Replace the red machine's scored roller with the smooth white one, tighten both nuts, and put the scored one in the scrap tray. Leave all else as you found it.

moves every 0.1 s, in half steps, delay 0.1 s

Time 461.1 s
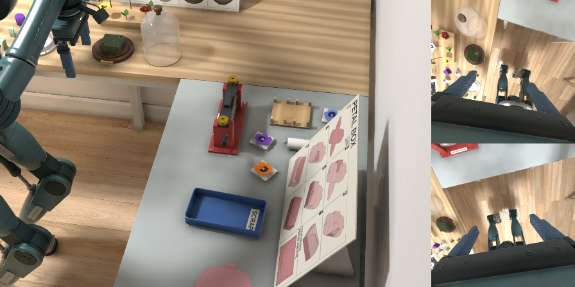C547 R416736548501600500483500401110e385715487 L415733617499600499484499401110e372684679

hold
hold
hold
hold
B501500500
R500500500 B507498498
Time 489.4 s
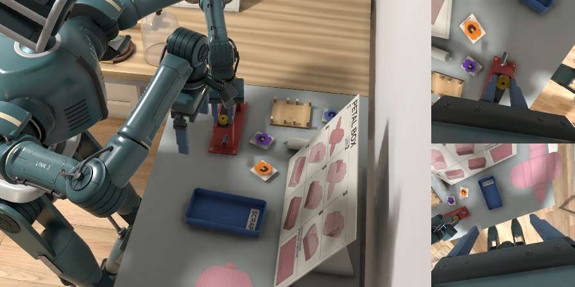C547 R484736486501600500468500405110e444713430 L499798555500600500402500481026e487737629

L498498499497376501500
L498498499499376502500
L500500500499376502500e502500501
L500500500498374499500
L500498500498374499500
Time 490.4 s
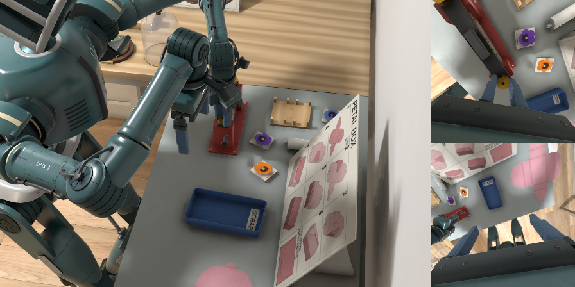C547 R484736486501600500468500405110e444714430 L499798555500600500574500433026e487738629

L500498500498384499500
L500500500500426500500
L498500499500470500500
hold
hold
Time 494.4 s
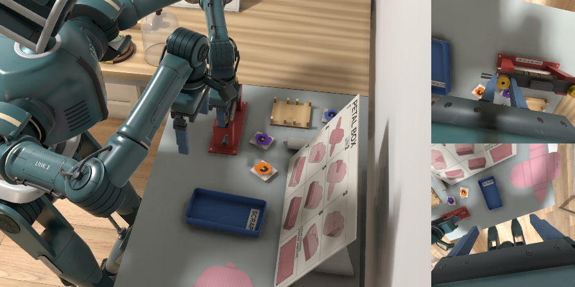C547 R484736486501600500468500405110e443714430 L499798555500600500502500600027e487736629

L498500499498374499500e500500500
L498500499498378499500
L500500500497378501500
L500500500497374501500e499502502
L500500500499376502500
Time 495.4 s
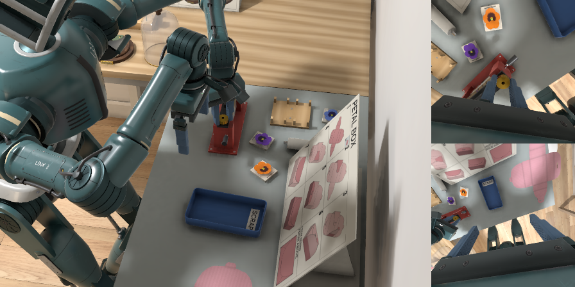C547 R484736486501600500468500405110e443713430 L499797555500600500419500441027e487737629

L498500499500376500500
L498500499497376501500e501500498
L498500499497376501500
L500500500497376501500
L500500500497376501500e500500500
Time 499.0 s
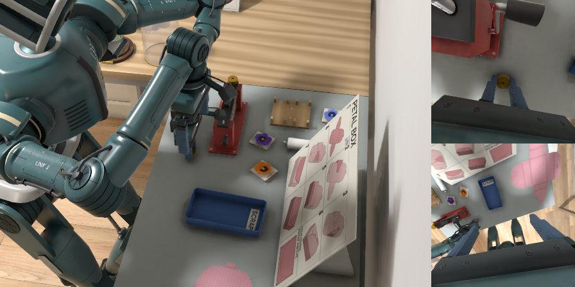C547 R484736486501600500468500405110e443713430 L477823549500600500478500402026e491750620

L500502500500500500515
L500500500500500500514
hold
hold
hold
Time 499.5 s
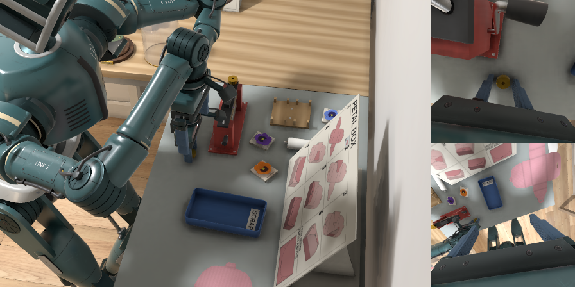C547 R484736486501600500468500405110e443713430 L477823549500600500478500402040e491750621

hold
R499500497 L500494500
R497500492 L500488500
R493500484e482490485 L500480500
R492500477e476486480 L500472500
R490498470e472484478 L503456503500502500500
R488500465e467484474 L505442508502510501500
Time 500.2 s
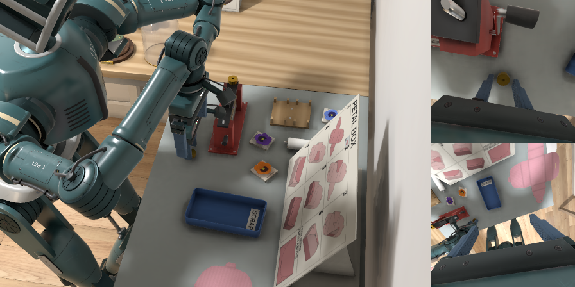C547 R482736482501600500468500405110e439711426 L477818549500600499478499402040e491747622

R486500460e460480471 L517426524502530501500
R483500455e456482470 L525418540500552500500
R482498452e453484471 L535422554500572500500
R481498450e451486472 L542436563503586499500
R481500445e449488472 L547450568503594499500
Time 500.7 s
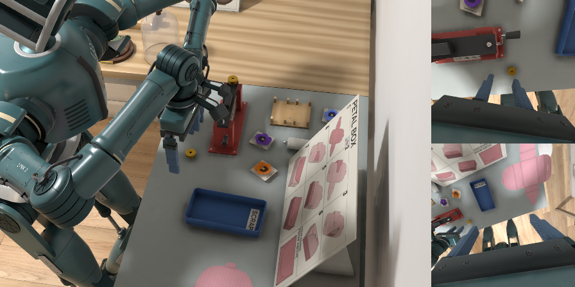C547 R479736471501600500468500405110e428707419 L483799558500600499440499420040e482736635

R479500443e448490473 L548462570503596499500
R479500444e447490475 L546472574503598499500
R479500444e450492479 L548478575502600501500
R481498445e457500479 L547486572502598501500
R482500446e458502481 L549492573501598498500
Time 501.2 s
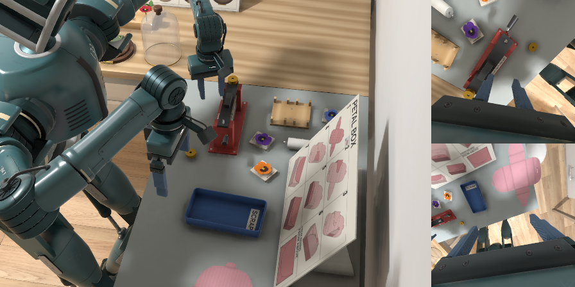C547 R474736456501600500468500405110e415705412 L495790577499600499400499493040e468735648

R484500449e459500484 L546502574503600499500
R482500452e463502485 L545508571503596499500
R484500457 L537520555503576499500
R487500463 L526528538501554498500
R489500468 L512532520500528500500
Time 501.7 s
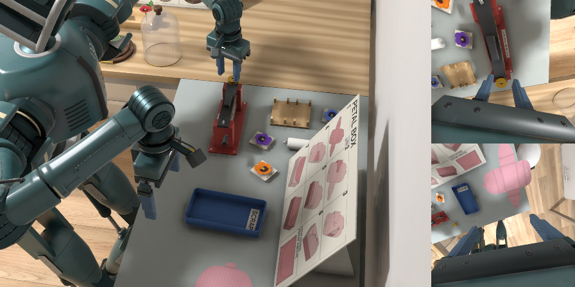C547 R469736444501600500468500405110e406706408 L505792594500600500424500565040e459737654

R489500472 L503530508500510500500
R494500483 L500522500
R495500490 L501516498
R498500495
L500502500
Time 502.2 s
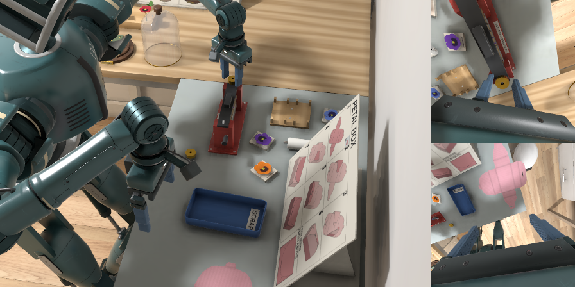C547 R468736438501600500468500405110e404708407 L506799596500600500429500571040e459737654

hold
L500500500
L500500500500500500475
L502502501
L504502501
hold
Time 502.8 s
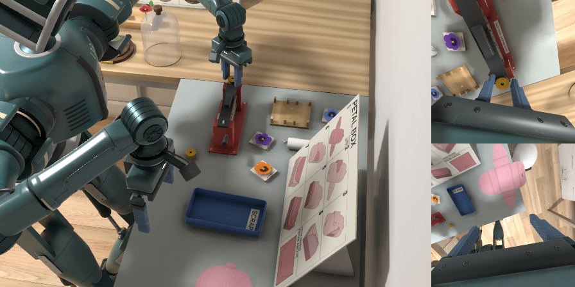C547 R468736438501600500468500405110e404708407 L506799595500600500429500571027e459737654

L502500501500492500500
L502500501500454500500
L502500501500410500500
L502500501500384500500
L502500501500378500500
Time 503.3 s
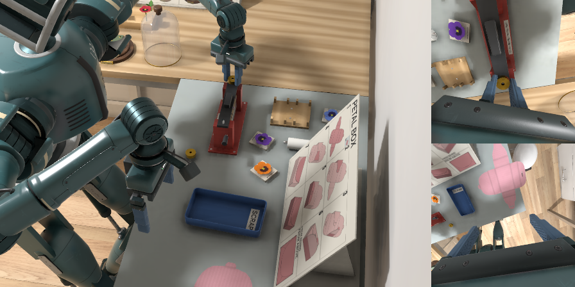C547 R468736438501600500468500405110e404708407 L506799595500600500407500536026e459738654

L501500503500380500500
L499500502498382499500
L499500502498380499500
L499500502498380499500
L499500502500380500500
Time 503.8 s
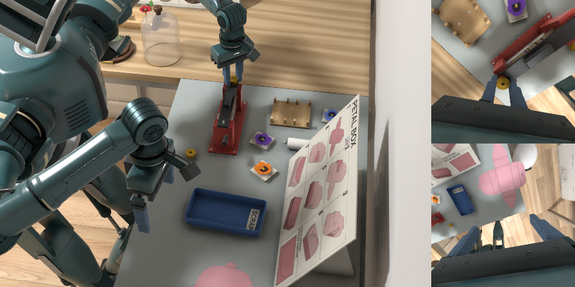C547 R468736438501600500468500405110e404708407 L507799595500600500423500436026e459738654

L497500501500378500500
L497500501500378500500
R500500500 L498500499498380499500e500494500
L498500499498380499500
L498500499498380499500
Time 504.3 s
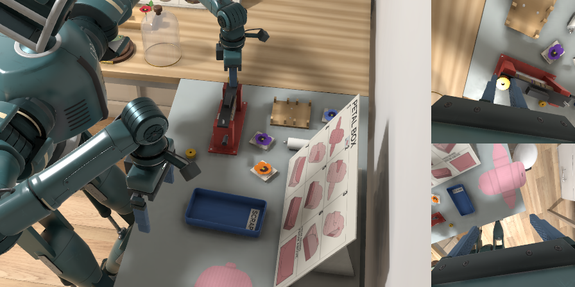C547 R468736438501600500468500405110e404707407 L507799596500600500521500402026e460737653

L498500499498382499500
L498500499498382499500
L499500497498380499500
L499500497496380499500
L499500497497380497500
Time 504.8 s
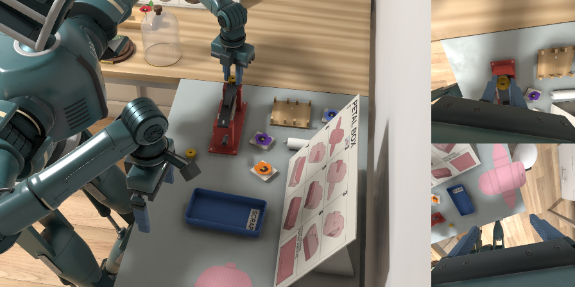C547 R468736438501600500468500405110e404707407 L507799596499600501595501470026e460738653

L499500497499388497500
L500500496499430497500
L501500496499470497500
hold
hold
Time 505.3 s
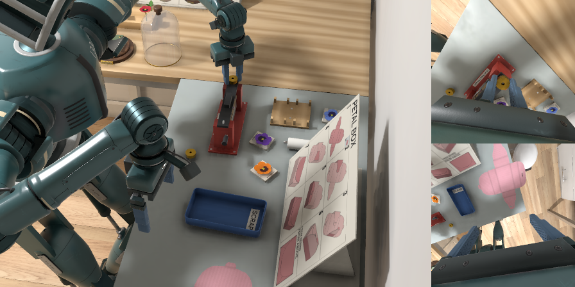C547 R468736438501600500468500405110e404707407 L506798596499600500594500534026e459738654

L500500500500500500500
hold
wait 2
L501500498500552500515
L501500496500600500508
L501500496500622500500
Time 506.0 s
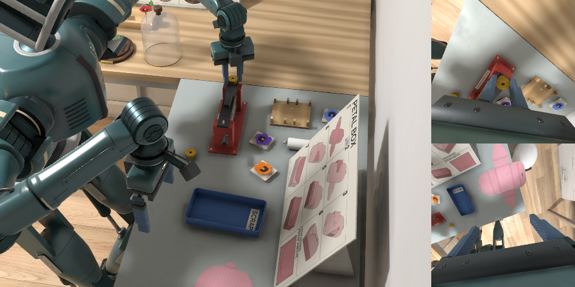C547 R468736438501600500468500405110e404707407 L507798596500600500600500501034e460738653

L500500500500622500500
L499500502500624500500
L500500500500624500500
L500500500502624501500
L500500500502624501500
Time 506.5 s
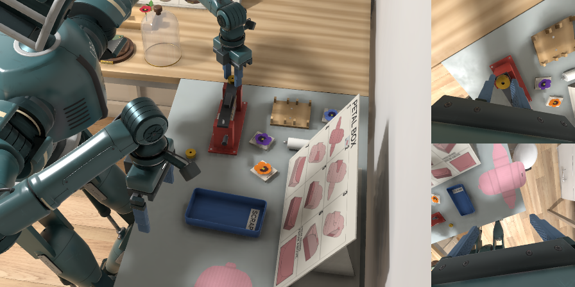C547 R468736438501600500468500405110e404707407 L507798596500600500546500411034e459739654

L500500500500624500500
L500500500500624500500
L500500500500624500500
L500500500502624501500
L500500500502626501500
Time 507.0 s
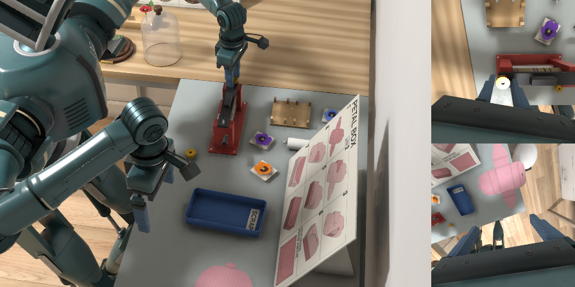C547 R468736438501600500468500405110e404707407 L507798596500600500441500419034e459739654

L500500500500624500500
L500500500500624500500e499494502
L500500500501622498500
L500500500501626498500
L499502502502626501500
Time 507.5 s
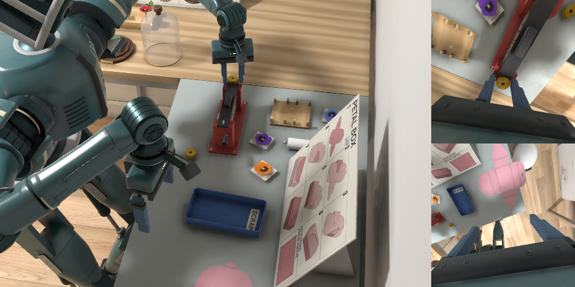C547 R468736438501600500468500405110e404707407 L507799596500600500401500516034e459738654

L500500500502624501500
L500500500502624501500
L500500500500624500500
L500500500500624500500
L500500500500622500500
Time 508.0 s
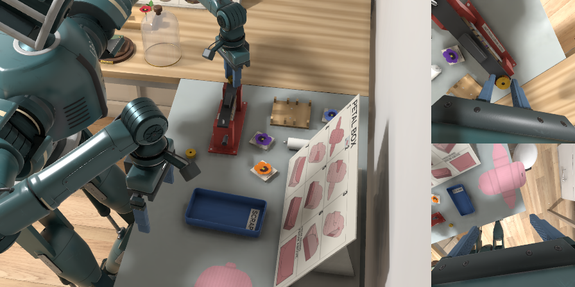C547 R468736438501600500468500405110e404707407 L507799596500600500470500596034e459739654

L500498500502626501500
L500500500502622501500
L500500500500614500490
L500500500500574500500
L500500500500522500500
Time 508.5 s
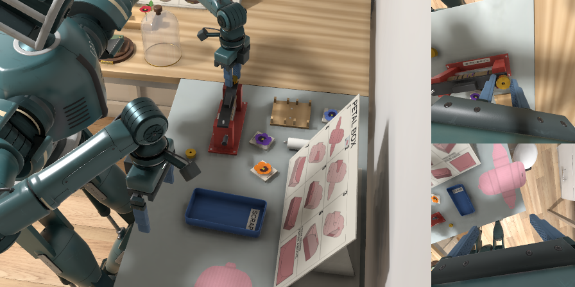C547 R468736438501600500468500405110e404707407 L507798596500600500563500578027e459739654

L501500498500456500500
Re499500502 L500500500498406499500e500492500
L500500500498380499500
L500500500498374499500
L500500500500376500500
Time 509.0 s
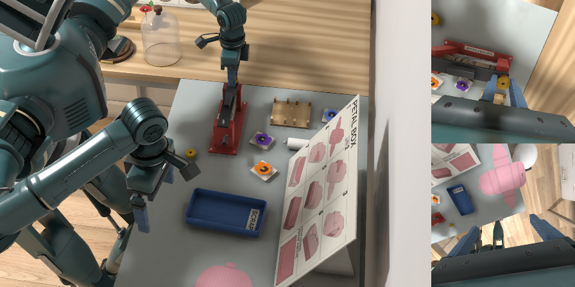C547 R468736438501600500468500405110e404707407 L507798596500600500494500600026e459738654

L500500500500374500500
L500500500500374500500
L500500500498376499500
L500500500498376499500
L500500500498376499500
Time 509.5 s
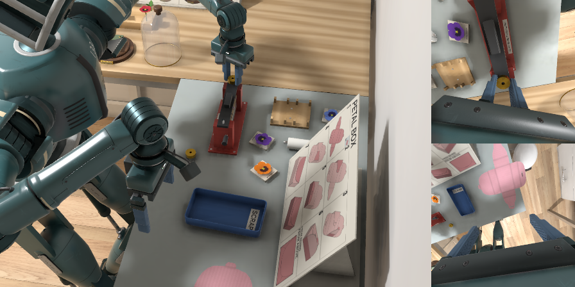C547 R468736438501600500468500405110e404707407 L507798596500600500408500539026e459738654

L500500500500376500500
L500500500500376500500
L500500500500376500500
L500500500498376499500
L500500500498376499500
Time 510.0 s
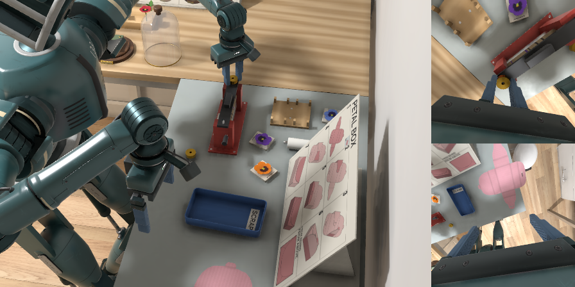C547 R468736438501600500468500405110e404707407 L507798596500600500424500435026e459739654

L500500500498374499500
Re500502500 L500498500500376500500e500494500
L500498500498376499500
L500498500498376499500
L500498500498374499500
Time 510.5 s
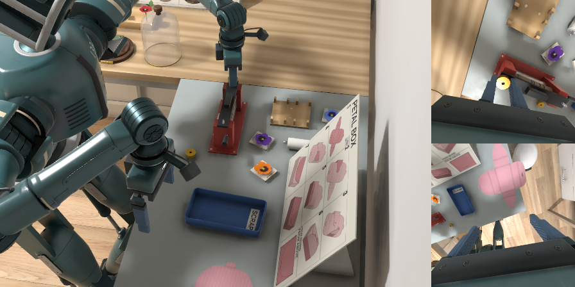C547 R468736438501600500468500405110e404707407 L507798596500600500524500403026e459738654

L500500500500374500500
L500500500498376499500
L500498500498376499500
L500498500498376499500
L500498500498376499500
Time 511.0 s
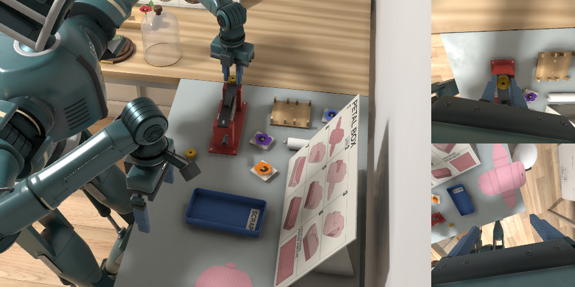C547 R468736438501600500468500405110e404707407 L507798596500600500598500479026e459739654

L501498498498384499500
L501498498500426500500
L501500498500470500500
hold
hold
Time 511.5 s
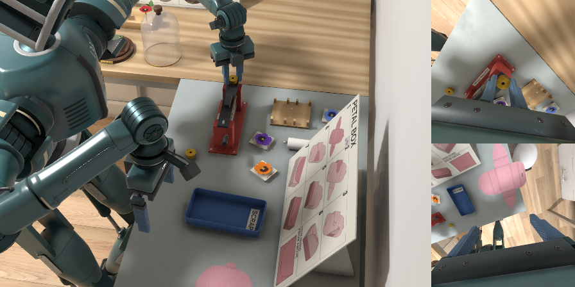C547 R468736438501600500468500405110e404707407 L507798596500600500594500534026e459739654

L500500500500550500508
L500500500500600500500
L500500500500624500500e502494501
L500500500500624500500
L500500500500622500500
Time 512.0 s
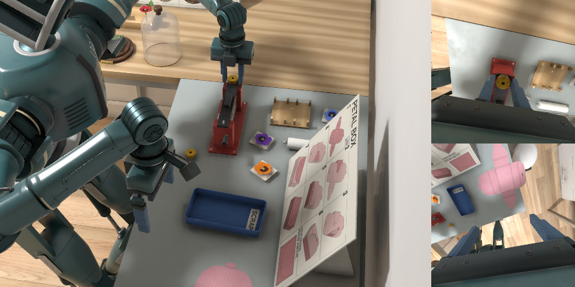C547 R468736438501600500468500405110e404707407 L507798596500600500591500458034e459738654

L498500499502624501500
L500500500502626501500
L500500500502626501500
L500500500500626500500
L500500500500624500500
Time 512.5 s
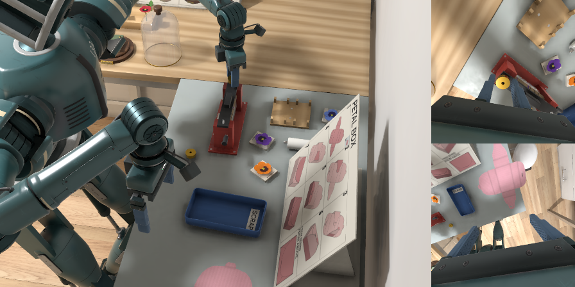C547 R468736438501600500468500405110e404707407 L507798596500600500503500400034e459739654

L500500500502622501500
L500500500502624501500
L500500500500624500500
L500500500500624500500
L500500500500624500500
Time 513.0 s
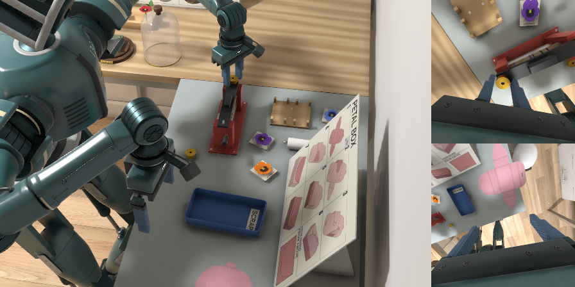C547 R468736438501600500468500405110e404707407 L507798596500600500412500452034e459739654

L500500500502624501500
Re499500502 L500500500503624499500e500492500
L500500500501626498500
L502498501500624500500
L499500502502626501500
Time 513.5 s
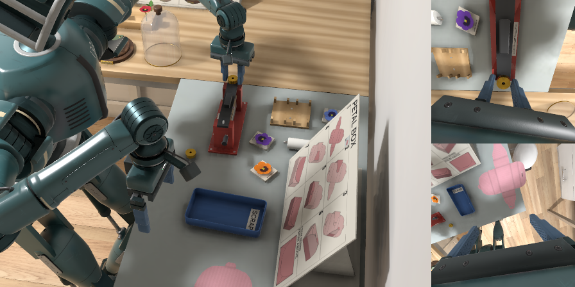C547 R468736438501600500468500405110e404707407 L507798596500600500418500557034e459738654

L500500500502624501500
L500500500502624501500
L500500500500624500500
L500500500500624500500
L500500500500622500500
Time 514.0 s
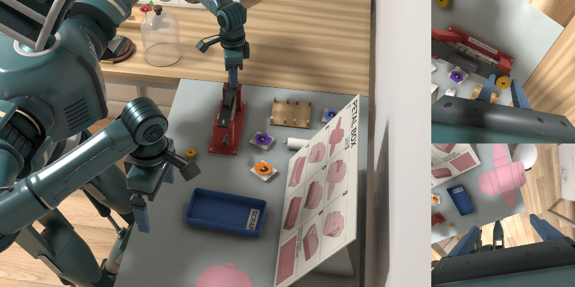C547 R468736438501600500468500405110e404707407 L507798596500600500515500599034e459738654

L500500500502614501489
L500500500500576500500
L500500500500522500500
L500500500500456500500
L500500500500406500500
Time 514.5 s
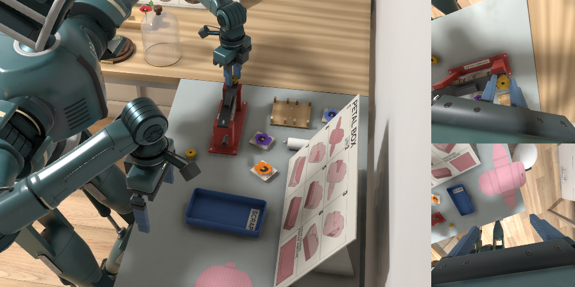C547 R468736438501600500468500405110e404707407 L507798596500600500554500584027e459739654

L500500500498380499500
L500500500498376499500
L500500500500376500500
L500500500500376500500
Re502500501 L500500500500376500500e500492500
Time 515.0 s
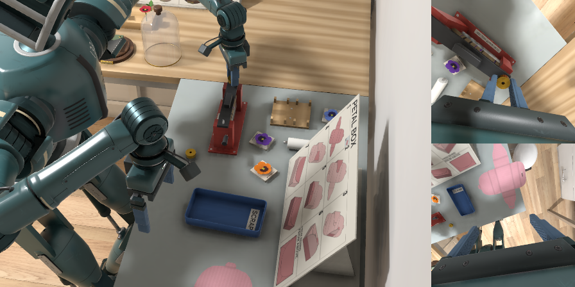C547 R468736438501600500468500405110e404707407 L507798596500600500451500587026e459739654

L500500500498374499500
L500500500498374499500
L500500500498376499500
L501500498500378500500
L501500498500376500500
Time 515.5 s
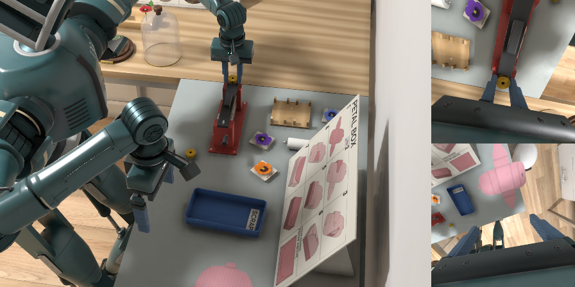C547 R468736438501600500468500405110e404707407 L507798596500600500400500495026e459738654

L501500498498376499500
L501500498498376499500
L501500498498376499500
L501500498498376499500
L501500498498376499500
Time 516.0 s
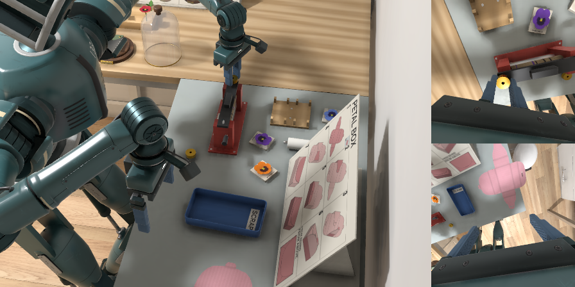C547 R468736438501600500468500405110e404707407 L507798596500600500460500408026e459739654

L501500498498376499500
L500500500498374499500
L500500500498376499500
L500500500498376499500
L500500500498376499500
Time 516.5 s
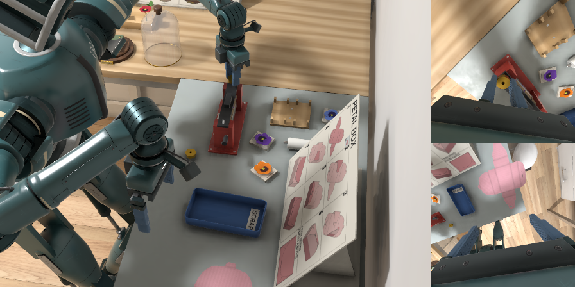C547 R468736438501600500468500405110e404707407 L507798596500600500564500423026e459739654

L500500500498374499500e499494502
L500498500498376499500
L500498500499376497500
L500498500501384498500
L500500500500424500500
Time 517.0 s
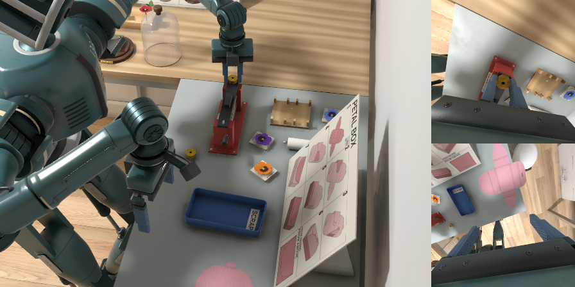C547 R468736438501600500468500405110e404706407 L507798596500600500598500521026e459738654

hold
hold
L500500500500500500500
hold
L500500500500508500508
L500500500500550500500
